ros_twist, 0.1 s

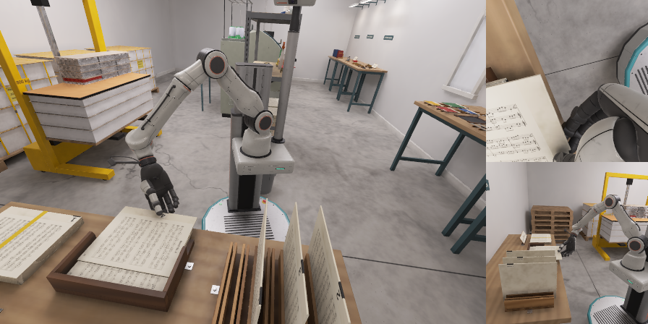R 476 -427 38, 90 39 -20, -23 4 -97, 9, tips 21 51 176, 31 81 178, 7 83 178, -17 78 172, -39 81 155. Camera 1087 -243 616, -85 15 -51, 14 99 5

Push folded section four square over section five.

twist: {linear: {x: -0.059, y: 0.016, z: 0.005}, angular: {x: 0.27, y: 0.17, z: -0.29}}
gripper: {position: 0.015}
thumb: {thumb_x: 0.000, thumb_y: 0.000, thumb_z: 0.000}
index: {index_x: 0.000, index_y: 0.000, index_z: 0.000}
middle: {middle_x: 0.000, middle_y: 0.000, middle_z: 0.000}
ring: {ring_x: 0.000, ring_y: 0.000, ring_z: 0.000}
little: {little_x: 0.000, little_y: 0.000, little_z: 0.000}
